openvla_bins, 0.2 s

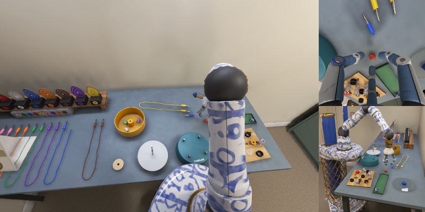R 276 42 819, -2 60 80, 86 -40 32, 38, tips 0 -28 146, 24 13 146, -23 14 146. Base. Head 19 52. Camera 753, 0 -61 -79

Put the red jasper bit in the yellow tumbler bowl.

130 128 128 126 131 132 75 128 129 128 128 128 128 128 128 128 128 128 128 128 128
